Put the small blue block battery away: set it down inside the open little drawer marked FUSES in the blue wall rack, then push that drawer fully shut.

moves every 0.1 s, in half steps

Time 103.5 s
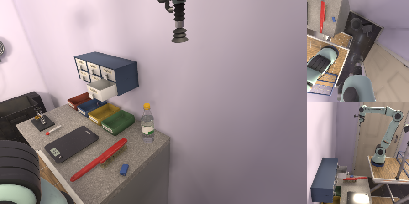C531 R505510313509599508599492493040e412460279

R498498499
R494518505500494500500
R487546515500484500500
R482572526503478500500
R478586531503472500500
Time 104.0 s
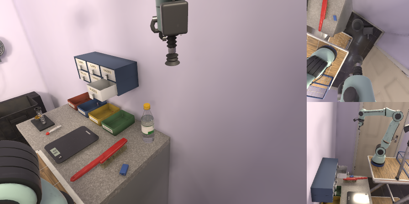C531 R503522317508599510600492506040e412460278

R480592532503470500500
R480594532503470500500
R481596533503470500500
R483594534503470500500
R483594534504470498500
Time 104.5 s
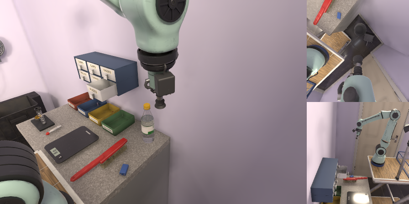C531 R498549327504599513594491534040e419459282

R481594533504470498500
R481594533504470498500
R482594536504470498500
R479592537504470498500
R477592535504470498500
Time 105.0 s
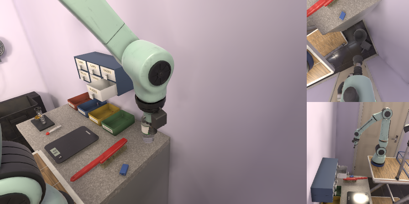C531 R493575337502598517580488559040e434458295

R475592536505470496500
R473590535505470496500
R469590534505470496500
R466588537507470497500
R462586537507470497500
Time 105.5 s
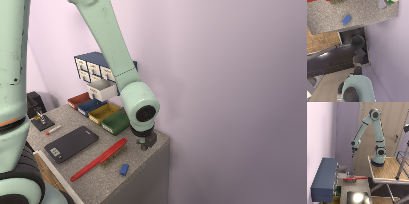C531 R486601347499598522559483579040e455465316

R456584535505470496500
R451582534505470496500
R449580535505472496500
R444578534506472495500
R439576535508470496500
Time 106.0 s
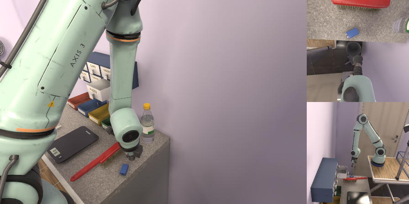C531 R472624357496597526534477591040e480482333

R441568532507472497500
R447558526505476496500
R460540518505482496500
R477522508
R489508502501496498500
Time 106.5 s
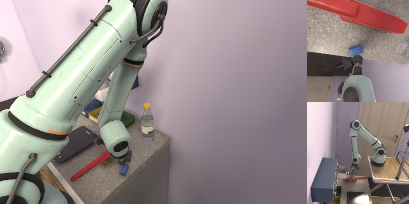C531 R461636363494596529519473594040e488499348

R496500499500498500500
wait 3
R498498499
hold
R497496498
hold
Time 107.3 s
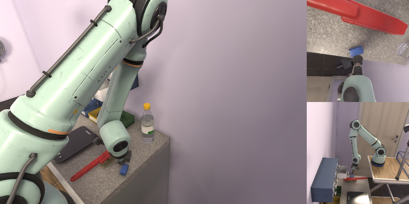C531 R461636363494596529518473595040e488499348

hold
R500502500500500500460
R503526500
R504548501
R502546504e521554529
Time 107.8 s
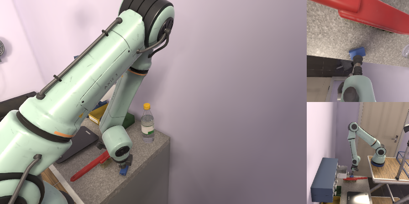C531 R462643363494596528518473595000e492505350

R497536508e509542526
R497528508
R498522506
R498512503
R497502500
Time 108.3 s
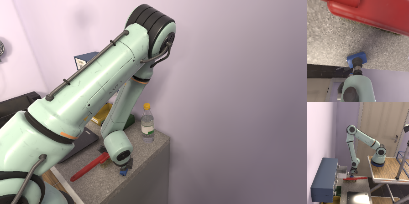C531 R462649365494596528518473595000e494513355

R498482496501500498500
R499460494
R497440500
R494430508
R488426516
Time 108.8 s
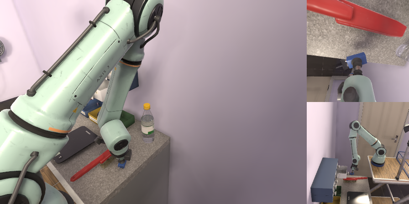C531 R461635366495596529518473595000e486500351

R487432518
R491458513
hold
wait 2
R498498499
hold
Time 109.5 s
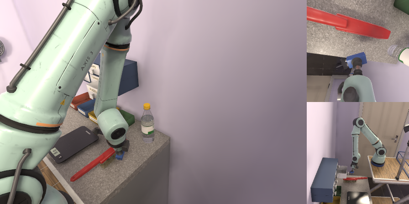C531 R460628368494596528518473595000e477489347

R509486509500502500500
R525464527500508500500
R536444543500512500500
R539428552500514500500
R533416558501516498500
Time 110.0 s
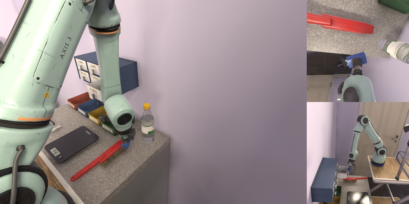C531 R467617376496596528525473593000e463479343

R521408557501516498500
R505404555501518498500
R495404553501518498500
R481408551501516498500
R470410550501516498500
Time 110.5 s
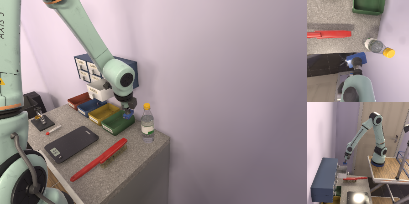C531 R468592391502596529540473588000e432469336

R457414550501516498500
R446420552501516498500
R436430553503518500500
R429438552503518500500
R423448553503516500500e458502487
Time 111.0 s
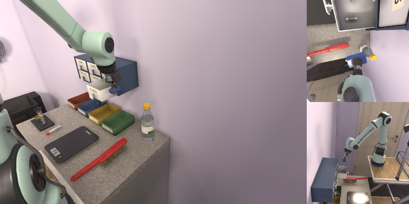C531 R453571406507596529553472580000e416466327

R418458557503516500500e457508499
R419470555503516500500
R425482550503514500500
R443492538502510501500
R468496521
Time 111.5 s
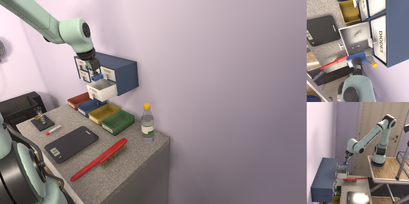C531 R433564420511595528563471572000e404469329

R487498508503502500500
hold
hold
R501498498500500500500
hold
hold
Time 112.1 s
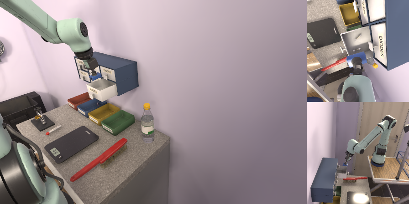C531 R432564421511595529564471571000e402469330

R498498499
hold
R501512506494500501500
R506536516484500506500
R508554523480498508500
R508562520485498507500
R507562515
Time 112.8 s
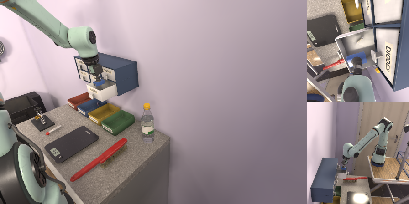C531 R433575425506598517564483575000e403476343

R507558510499500502500
R505546506
R502532501
R501518498
hold
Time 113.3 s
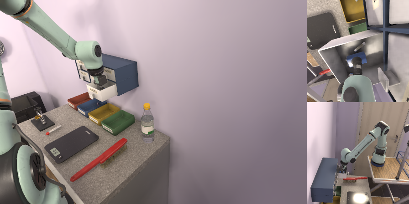C531 R435586427506599516564484575000e403481351

R498500499500500500530
R498498499
hold
R500498497501500498500
R500498497
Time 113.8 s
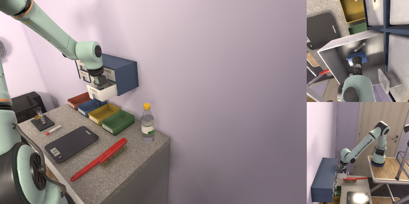C531 R434587427506599516564484575040e403481350

hold
R500490497
R498474496503500500500
R495456494508500499500
R490442486515500493500
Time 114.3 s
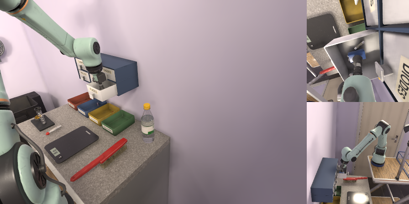C531 R434582427507598519564482574040e403479347

R485436480519500491500
R480440476520500492500
R484456481515500496500
R491478489507500497500
hold
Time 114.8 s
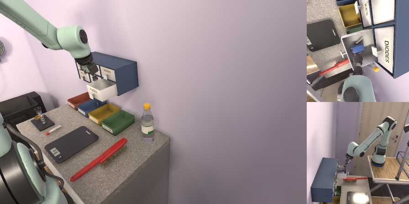C531 R430569422512594532563468571040e399471332

hold
hold
Re490504503
Re472512505
Re458518507
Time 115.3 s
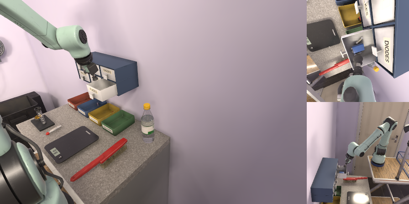C531 R430569422512594532563468571040e396473332

Re454522509
Re453526508
Re451528510
Re450532511
Re449536513
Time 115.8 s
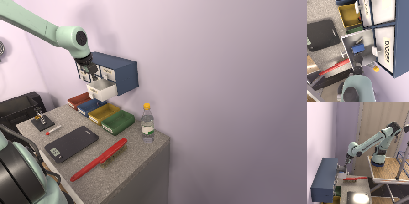C531 R430569423512594532563468571040e383480335

Re448540515
Re448544515
R501498498e447550516
Re447556519
Re449560520
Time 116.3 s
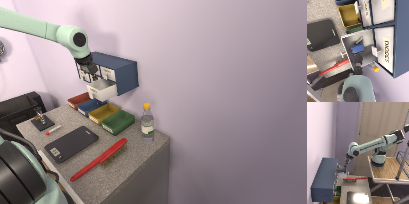C531 R430569423512594532563468571040e369493339

Re449566520
Re452572523
Re455576525
Re462582527
Re465586529
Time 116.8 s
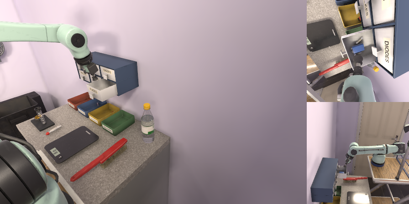C531 R430569423512594532563468571040e356513345

Re471590531
Re478592531
R499500494e482590526
R480502473503502495500e465574490
R460508450506502487500e444558444
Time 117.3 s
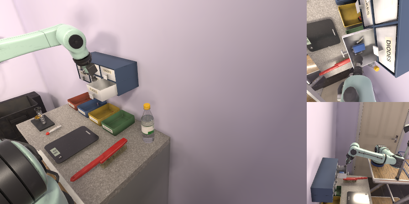C531 R428570421514593533562466570040e348537350

R453524442508502481500e435562422
R458542448509504480500e439576420
R472562463511504478500e453594435
R487576481509502480500e473626462
R503562500505502486500e493610490
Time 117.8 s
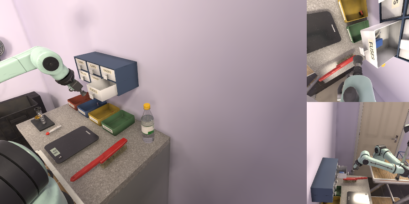C531 R419583410532586540556449565040e334561333

R512538514503502492500e506560509
R523516523502500497500e513518526
R530504534e520498541
R539500542e528490554
R543498550e533490560
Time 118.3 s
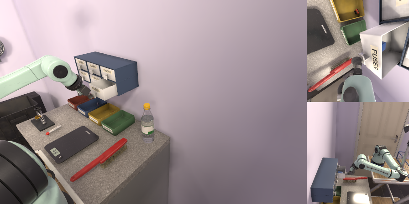C531 R426589418535584541554446564040e338568341

R546498552e537490563
R546498550e537490558
R537498538e531492546
R526498528e522496531
R519498521
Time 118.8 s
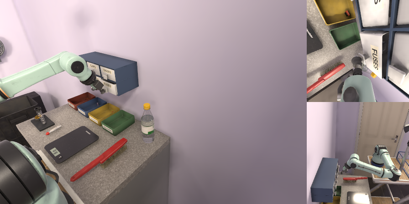C531 R436589429535584541554446564040e347566354

R516498516
R510498510
R504496501
R492492487499500502500
R480486473495500504500
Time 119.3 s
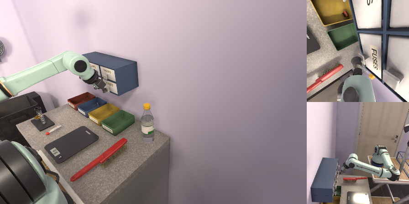C531 R437588430535584541554446564040e348565355

R469476461493500507500e481480475
R464466455493500507500e479476471
R458454448490500507500e475464465
R456444444489500509500e478456465
R463450452491500509500
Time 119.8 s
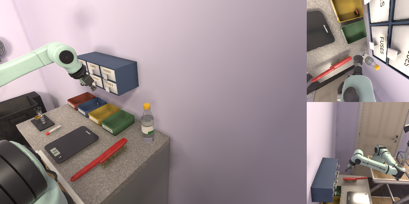C531 R426578418529589534558455568040e342557346

R473464466493500507500
R487480481
R496492492
hold
R501498498
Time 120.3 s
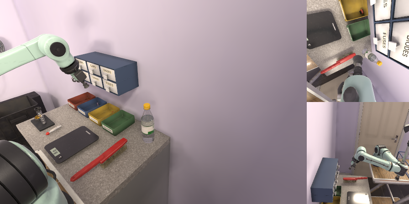C531 R423574414526591531559459570040e340552343

hold
hold
hold
R502498497
hold
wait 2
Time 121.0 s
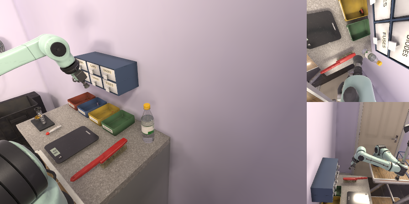C531 R423574414526591531559459570040e340552343

hold
hold
hold
hold
hold
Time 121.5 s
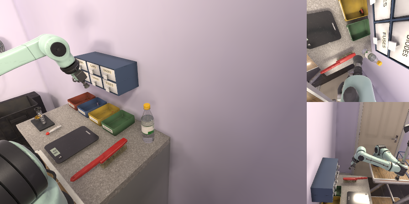C531 R423574414526591531559459570040e340552343

done
